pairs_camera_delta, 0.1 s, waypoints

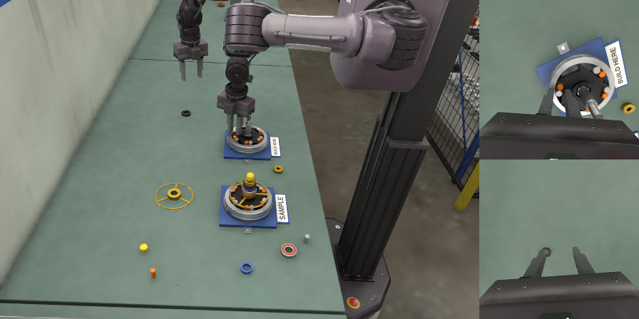R -171 -300 1391, -4 78 62, 87 -28 41, 52. L -16 -97 1254, -5 78 62, 86 35 -37, 20. Base. Camera 762, 5 -78 -62

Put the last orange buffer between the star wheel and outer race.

R: position x=+0 y=+0 z=-1 rotation rx=+0.5 ry=+0.3 rz=+0.4 | L: position x=-2 y=-2 z=-8 rotation rx=+0.2 ry=-0.1 rz=-0.2 | base forward=+0 left=+0 turn_left=+0.0
